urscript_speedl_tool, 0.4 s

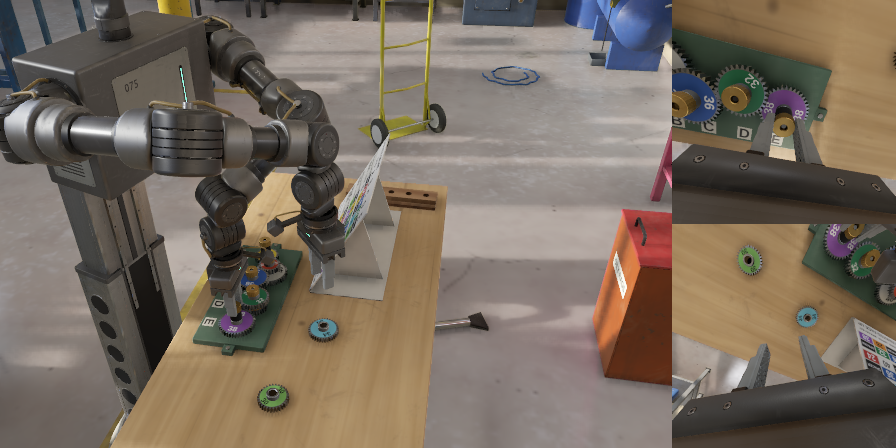R -46 764 939, 0 100 0, -48 0 88, 41. L -248 911 1020, 0 100 0, -19 0 -98, 26. Base. Camera 988, -1 56 83, 100 2 0

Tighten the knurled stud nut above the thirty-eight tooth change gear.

speedl(in_tool([0.000, 0.000, 0.000, 0.00, 0.00, 0.00]), a=5) # right
rq_move(159) # right
speedl(in_tool([0.002, 0.000, 0.000, 0.00, 0.00, 2.09]), a=5) # left
rq_move(254) # left
set_base([0.000, 0.000, 0.000])
